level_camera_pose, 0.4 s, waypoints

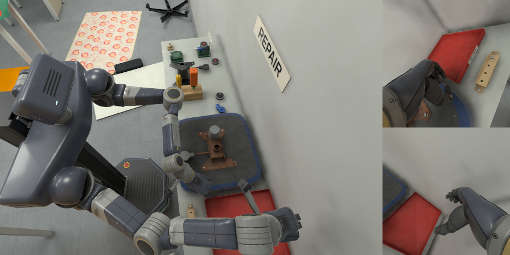R 220 663 56, 0 100 0, 97 0 24, 88, tips 15 -4 124, 21 99 126, 4 99 125, -12 99 122, -28 99 105. L 24 942 190, 7 100 -4, -89 8 44, 11, tips 18 -29 107, 18 -65 108, 6 -44 74, -10 -40 66, -21 -39 59. Base. Camera 1039, -2 87 49, 100 2 0
R555666264500600500597500524088t500500500i500500500m500500500r500500500l500500500 L506736297507600496411508544011t500500500i500500500m500500500r500500500l500500500 B500500500

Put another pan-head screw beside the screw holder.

L512736329504600499403504523011t500501500
